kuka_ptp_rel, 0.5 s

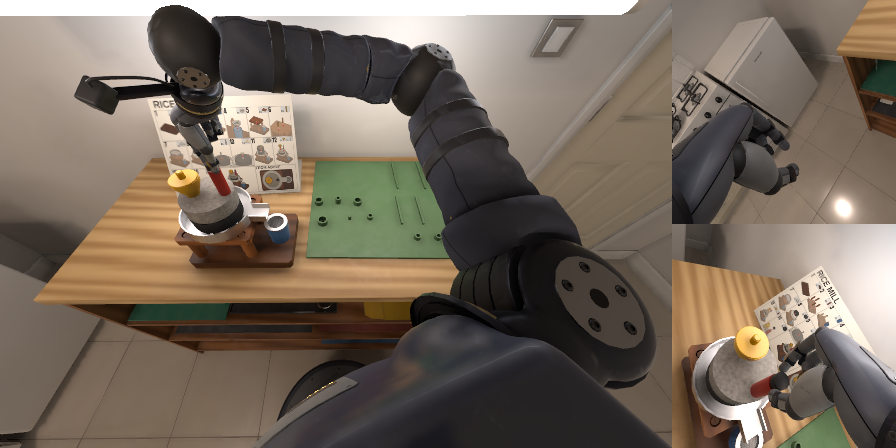R joints 103 29 -83 102 71 -83 64, 558 -39 283, 0 2 -100, 98 19 1, 14, tips 15 27 124, 15 68 125, 7 45 63, -9 42 55, -22 42 51. L joints -33 52 70 136 63 -102 30, 301 501 199, 0 -1 -100, -88 -48 0, 10, tips 15 -29 124, 15 -64 126, 7 -44 74, -10 -40 66, -21 -40 60. Torso joints 707. Base. Head -34 52. Camera 113 -42 552, 52 -35 -78, -56 -83 0

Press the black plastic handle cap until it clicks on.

R: PTP_REL {A1 1.35, A2 0.14, A3 1.19, A4 0.08, A5 1.58, A6 -1.50, A7 -0.41}
R: GRIP(16.4)
R: SET_thumb({thumb_x -0.1, thumb_y -1.4, thumb_z -0.2})
R: SET_index({index_x 0.0, index_y -1.2, index_z 0.0})
R: SET_middle({middle_x -1.2, middle_y -1.4, middle_z 10.6})
R: SET_ring({ring_x -0.1, ring_y -0.9, ring_z 7.3})
R: SET_little({little_x 0.7, little_y -1.9, little_z 6.3})
L: PTP_REL {A1 -0.01, A2 -0.07, A3 0.07, A4 0.02, A5 0.02, A6 -0.02, A7 -0.06}
L: GRIP(10.1)
